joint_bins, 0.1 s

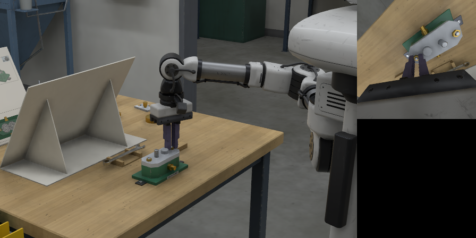R joints 48 95 -84 97 -84 95 -121, 766 5 69, 0 1 -100, 17 99 1, 12. Torso joints 597. Base. Camera -402 1027 683, 70 -63 -33, -67 -74 0

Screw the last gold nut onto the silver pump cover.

128 130 127 128 129 127 168 0 128 128 128 128
